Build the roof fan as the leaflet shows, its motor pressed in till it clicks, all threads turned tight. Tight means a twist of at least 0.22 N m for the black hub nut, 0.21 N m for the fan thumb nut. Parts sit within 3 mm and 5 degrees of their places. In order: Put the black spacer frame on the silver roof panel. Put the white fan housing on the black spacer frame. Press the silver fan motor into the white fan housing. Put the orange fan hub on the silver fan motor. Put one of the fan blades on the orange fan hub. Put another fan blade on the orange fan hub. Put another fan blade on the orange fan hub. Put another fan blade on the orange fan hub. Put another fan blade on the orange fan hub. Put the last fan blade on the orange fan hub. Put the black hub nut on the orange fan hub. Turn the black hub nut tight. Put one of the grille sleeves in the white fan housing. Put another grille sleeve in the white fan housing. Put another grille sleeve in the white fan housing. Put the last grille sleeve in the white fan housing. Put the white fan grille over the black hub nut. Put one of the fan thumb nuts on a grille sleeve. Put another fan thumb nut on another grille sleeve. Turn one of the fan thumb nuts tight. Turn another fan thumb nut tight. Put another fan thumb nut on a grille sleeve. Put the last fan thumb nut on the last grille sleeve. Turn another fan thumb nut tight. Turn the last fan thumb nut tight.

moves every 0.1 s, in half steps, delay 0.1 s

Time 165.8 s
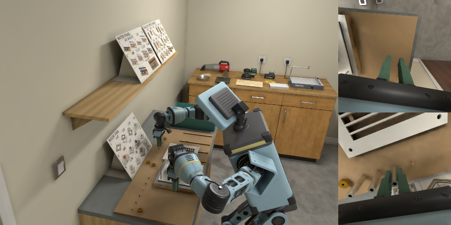C525 R487771698500600500467500406014e560714724 L513740544500600500459500409017e549696478

R517426484500506500500
R535416465500512500500
R557426441500520500500
R578446423498528499500e523474519
R585460414497530498500e519474514
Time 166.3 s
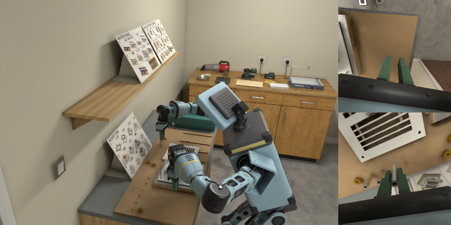C525 R494754691499600500459500409014e563707726 L513740544500600500459500409017e549696478

R589462412497532498500
R589462412499532497500
R589462412499532497500
R588462411497532498500
R589464412497532498500e485466482
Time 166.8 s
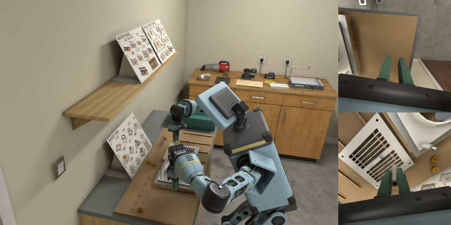C525 R518743669499600500434499425014e566701728 L513740544500600500459500409017e549696478

R590466410499532497500
R591472408499532497500
R588482411498532499500
R582494419498528499500
R563502440499522497500
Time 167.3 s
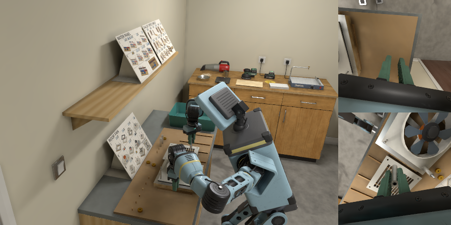C525 R542735646498600500415498447014e560692720 L513740544500600500459500409017e549696478

R542506458498514496500
R521506478
R505502491498502499500
hold
R500500500
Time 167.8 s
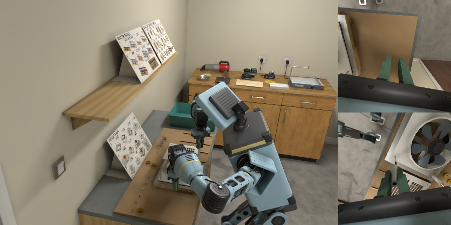C525 R551736637499600500410499457014e555688713 L513740544500600500459500409017e549696478

R500502500
R497508498502500501500e500492493
R492512498503500502500e496494491
R494508499503500502500
hold
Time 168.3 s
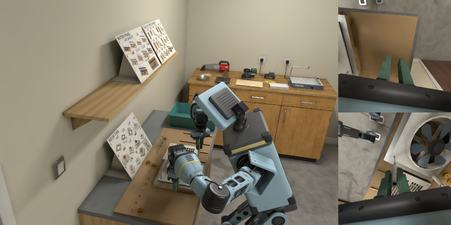C525 R551737636498600501410499457014e555688713 L513740544500600500459500409017e549697478

hold
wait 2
R501504498
R500508500
R500510500
R500510500
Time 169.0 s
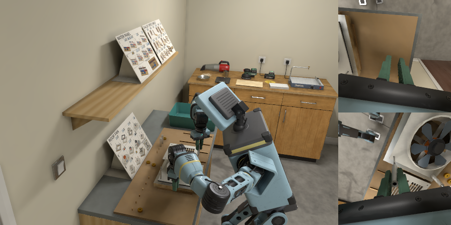C525 R551739636498600502410499457014e555688712 L513740544500600500459500409017e549696478

R500510500
R500508500
hold
R500502500
hold
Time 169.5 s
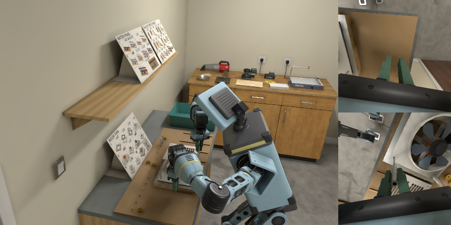C525 R550741636498600502410499457014e554689712 L513740544500600500459500409017e549696478

hold
R500520500
R499542502
R499560502
R499564502
R499556502
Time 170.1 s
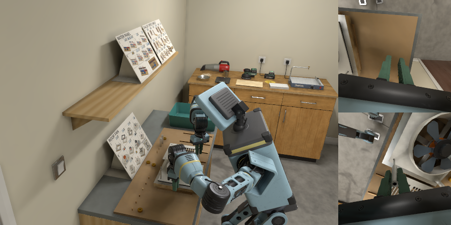C525 R551748636498600501410499457014e553694713 L513740544500600500459500409017e549696478

R498542503
R498530503
R498522503
R498520503
R500518504502500501513
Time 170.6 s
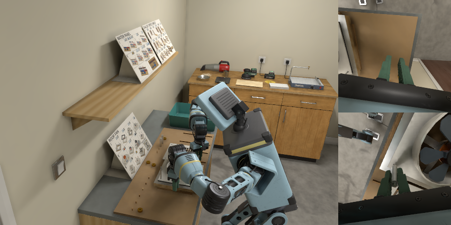C525 R551759636498600501410499457014e552700713 L513740544500600500459500409017e549696478

hold
R499502502
hold
hold
hold
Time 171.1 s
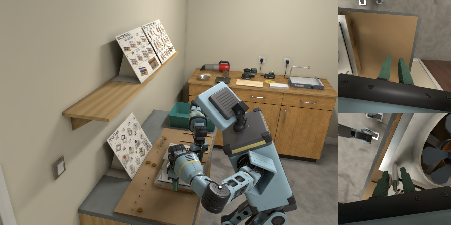C525 R550761637498600502410499457027e551702713 L513740545500600500459500409017e549696478

R500500500
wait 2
R500478500
R500454500
R496424502e511452505
R490408513498496499503e522448511 Le500502500
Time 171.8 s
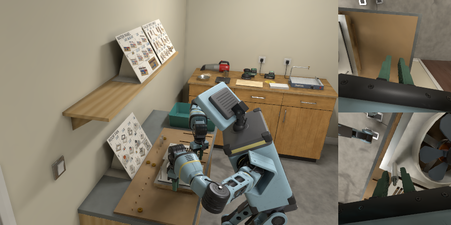C525 R550757637498600502410499457027e552699713 L513740544500600500459500409017e549696478

R464428544498486499500
R440466576499478497500
R423494596501472498500
R419504598500470500500
R422514597499470502500
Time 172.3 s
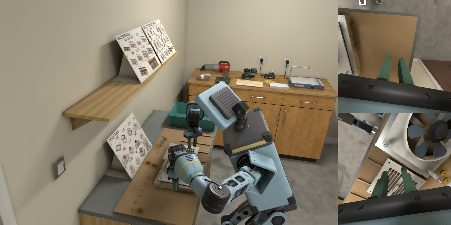C525 R539742650499600501417500445030e562696723 L513740544500600500459500409017e549697478

R422520597501472503500
R422524597502472501500
R422528597502470501500e518514516
R420530596502470501500
R422528597502470501500
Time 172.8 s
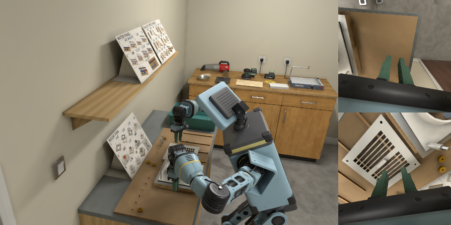C525 R518747676500600500435500424030e570703732 L513740544500600500459500409017e549697478

R422528597502470501500
R423530596502472501500
R427528589502472501500
R431524582502474504500
R448520562503480502500
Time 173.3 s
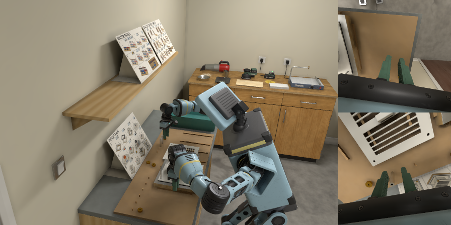C525 R497755701501600499457500409030e568707731 L513740544500600500459500409017e549697478

R464514544502488501500
R480506521502494501500
hold
hold
hold
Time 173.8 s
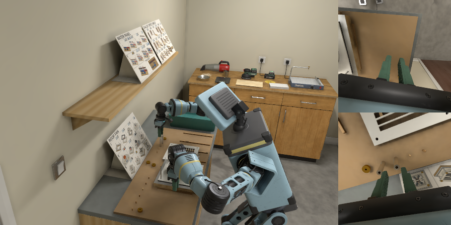C525 R489757711501600500467500406030e564708727 L513740544500600500459500409017e549697478

R502516492e503498502
R506532487
R505544491
R503550499
R499546502
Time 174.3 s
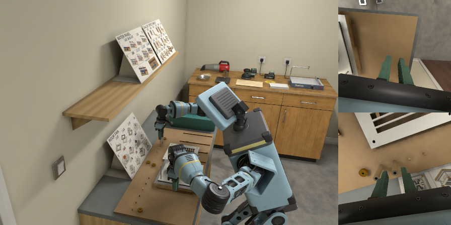C525 R490763709500600500467500406030e565710728 L513740544500600500459500409017e549697478

R500540500
R501522498
R500508500
hold
R500500500500500500470
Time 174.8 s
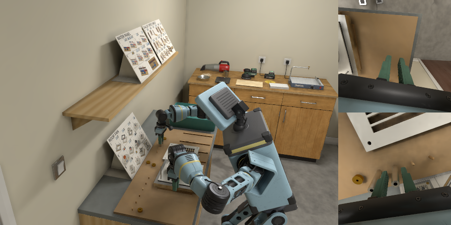C525 R490771709500600500467500406030e565714728 L513740544500600500459500409017e549697478

hold
hold
hold
hold
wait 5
R500480500
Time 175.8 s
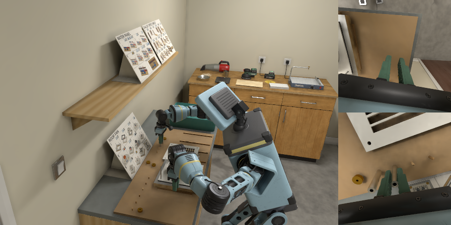C525 R490771709500600500467500406014e565714728 L513740544500600500459500409017e549697478

R499456497
R502430482
R502420462e495462492
R502428428500502500500e484462483
R501448400
